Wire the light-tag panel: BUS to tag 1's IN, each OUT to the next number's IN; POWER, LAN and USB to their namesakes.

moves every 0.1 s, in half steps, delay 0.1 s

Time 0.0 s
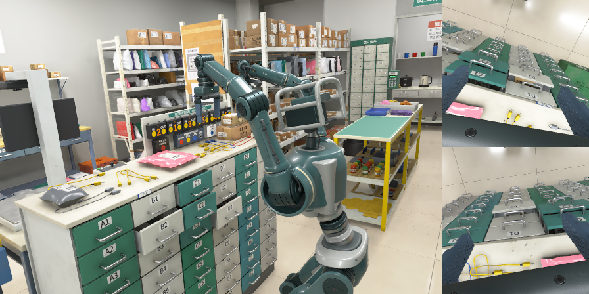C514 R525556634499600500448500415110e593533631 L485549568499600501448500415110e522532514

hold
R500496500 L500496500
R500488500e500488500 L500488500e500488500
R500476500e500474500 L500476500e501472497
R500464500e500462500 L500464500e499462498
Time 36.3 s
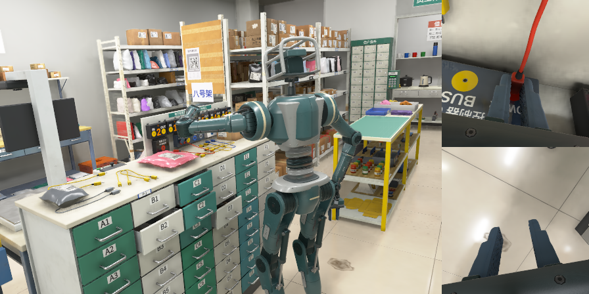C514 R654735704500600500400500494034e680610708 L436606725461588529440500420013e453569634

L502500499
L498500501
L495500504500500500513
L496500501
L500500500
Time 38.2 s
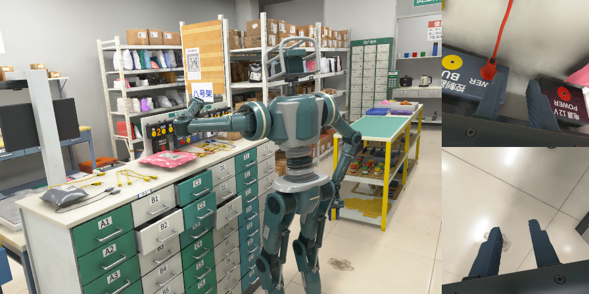C514 R654735704500600500400500494034e680610708 L440593708455587522456500410029e451564624

L492474383500440506500e501490445
L492478385500444506503
L495498401499454504500
L496518423499466503500
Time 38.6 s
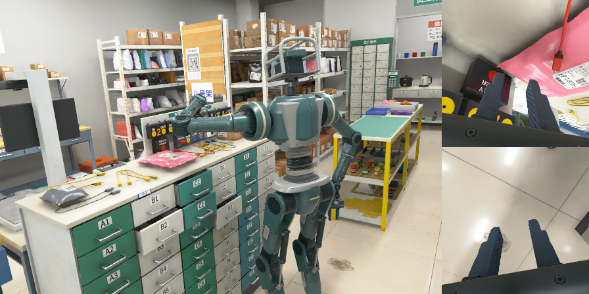C514 R654735704500600500400500494034e681610708 L439587682446584502497501400031e451562611

L497530457498480501500
L499532484
L501520496
L499506498500498500500
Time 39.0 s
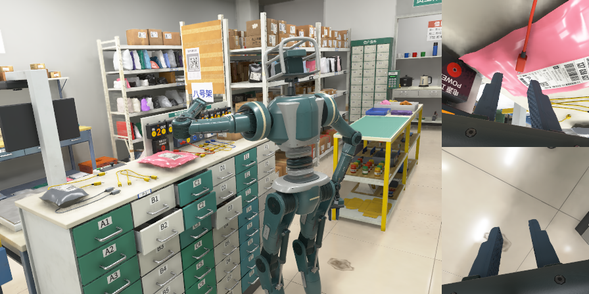C514 R654735704500600500400500494034e681610708 L438593672446584493514500401032e452563604

hold
hold
L489512497498498501496
L479526492499494503491
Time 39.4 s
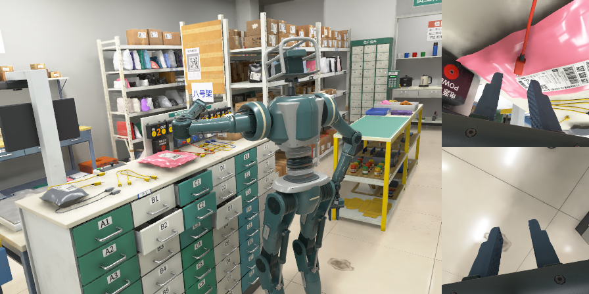C514 R654735704500600500400500494034e681610708 L438593671446584492515500401032e452564604

L476536491499492504500
L480542492499494504500
L490536495
L497524499
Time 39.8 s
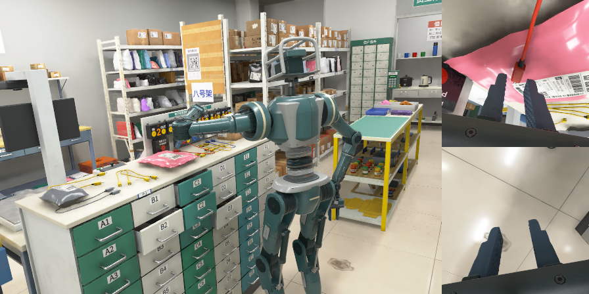C514 R654735704500600500400500494034e681610708 L434601670444582489520500402023e453565602

L500512500
hold
L500500500
L500500500500498500477
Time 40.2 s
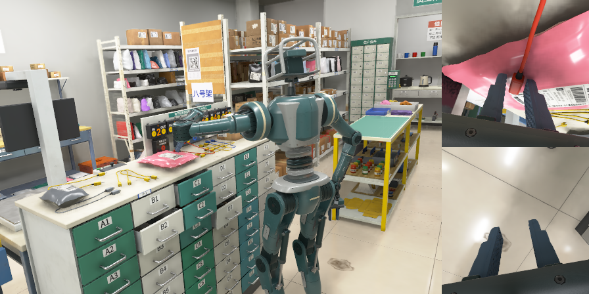C514 R654735704500600500400500494034e681610708 L433604669444582489520500402023e453566602

hold
L500500500500500500500
hold
hold
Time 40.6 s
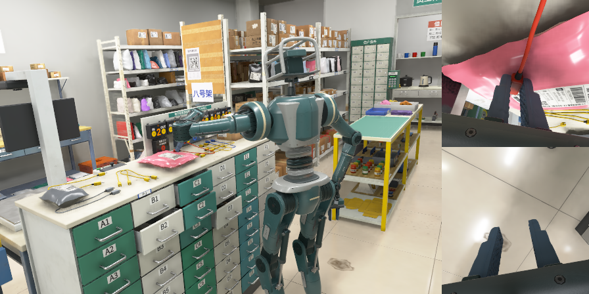C514 R654735704500600500400500494034e681610708 L433604669444582488520500402013e453566602

hold
L498486492
L493472483
L489456472500506500500
L485442465499512498500
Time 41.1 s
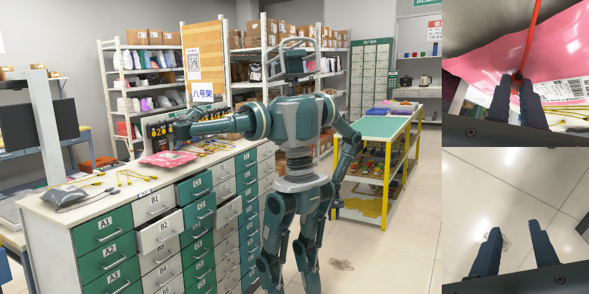C514 R654735704500600500400500494034e681610708 L432601668444582488520500402013e453565600

L480424456501520496500
L475412449501526496500
L475406447501532496500
L476416457498538494500
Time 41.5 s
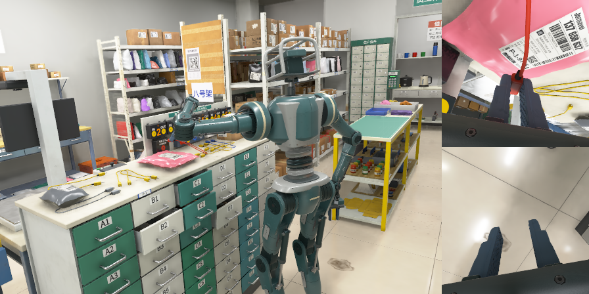C514 R654735704500600500400500494034e681610708 L428585658445583497505500400013e457562588

L492480507498542494500
L507550561498542494500
L517584585498542494500
L519588586498542494500
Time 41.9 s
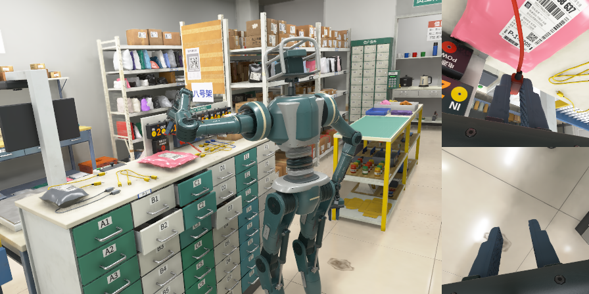C514 R654735704500600500400500494034e681610708 L426580659450586513475500403013e460561583

L520588582498540494500
L516586581500534494500
L497572577499526496500e481510546
L478552568499520498500e480508550
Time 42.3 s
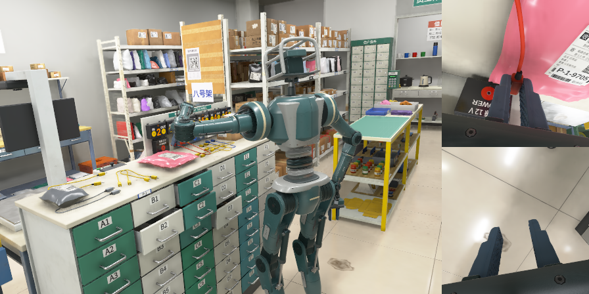C514 R654735704500600500400500494034e681610708 L430599677459588525448500415013e456563590

L472532549499512498500e488506540
L476514529
L485504513
hold
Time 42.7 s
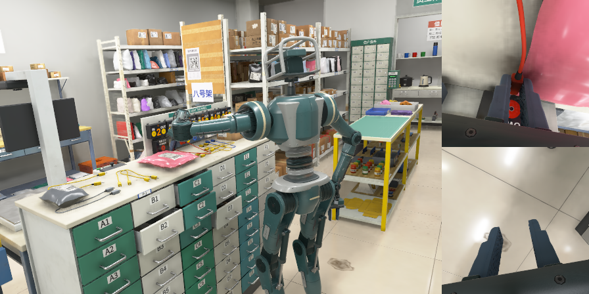C514 R654735704500600500400500494034e680610708 L425606689463589528440500420013e453565599

hold
L500500500
hold
L498500501
L490498503
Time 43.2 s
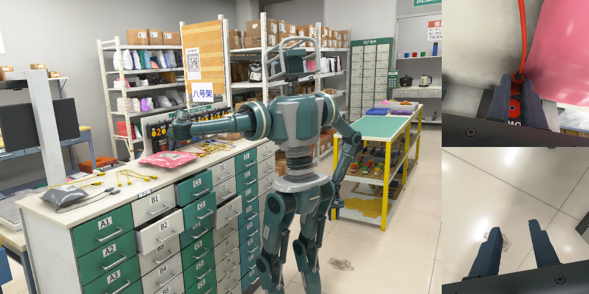C514 R654735704500600500400500494034e680610708 L424607689463589528440500420013e453565599

L483494505
L477494507
L476496510
L478496511
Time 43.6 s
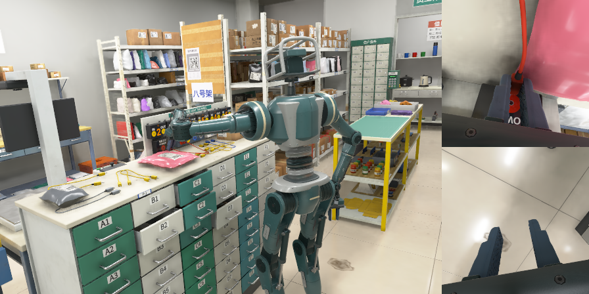C514 R654735704500600500400500494034e680610708 L421606690463589528440500420013e453565601

L482498510
L485500511
L487500511
L488500508
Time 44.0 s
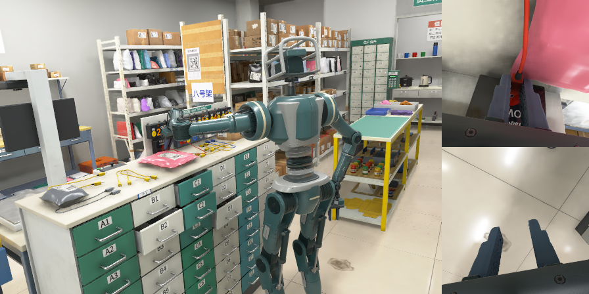C514 R654735704500600500400500494034e680610708 L416605692463589528440500420013e452565604

L485500511
L478502516503498503500
L473502519506498506500
L469502522507500508500
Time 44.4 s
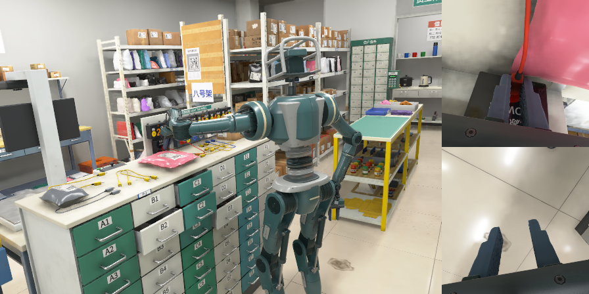C514 R655735704500600500400500494034e680610708 L415605693464589527440500420013e452566606

L469502522507500508500
L467502523
L471502520
L485502511504500505500
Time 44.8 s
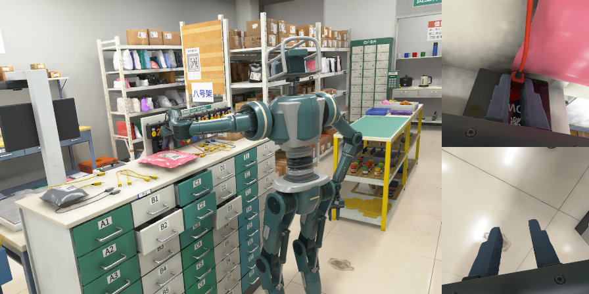C514 R655735704500600500400500494034e680610708 L414605694463589528440500420014e452566607

L494502502503500501500
L498502501
hold
hold
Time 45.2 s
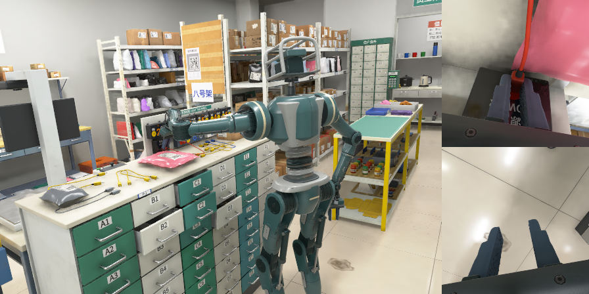C514 R654735704500600500400500494034e680610708 L414605694463588528440500420013e452566606

L500500500
L502500499500500500500
L500500500
L497500503500500500513
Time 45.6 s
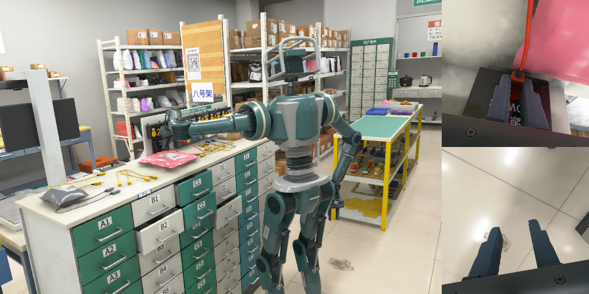C514 R654735704500600500400500494034e680610708 L414605694462588528440500420013e452566606

hold
L500500500
hold
hold
